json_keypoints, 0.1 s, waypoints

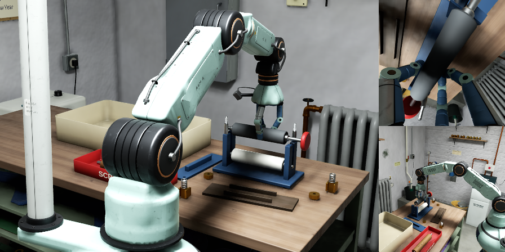R 652 -59 139, 0 -1 -100, 99 -13 0, 22, tips 0 -46 146, 4 3 145, -5 3 145. Base. Camera -835 -469 638, 87 39 -30, 41 -91 0
{"arm": {"points": [651.8, -57.7, 258.7, 630.8, -56.6, 138.7, 672.3, -62.1, 138.7], "thumb": [0.0, -45.5, 145.8], "index": [4.2, 3.4, 145.0], "middle": [-4.9, 3.4, 145.4]}, "base": [0.0, 0.0, 0.000]}

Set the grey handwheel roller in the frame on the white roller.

{"arm": {"points": [651.7, -55.9, 252.5, 621.9, -55.7, 132.7, 679.8, -63.4, 132.5], "thumb": [0.0, -1.6, 128.1], "index": [-33.8, -19.4, 96.6], "middle": [35.9, -20.2, 96.5]}, "base": [0.0, 0.1, 0.000]}
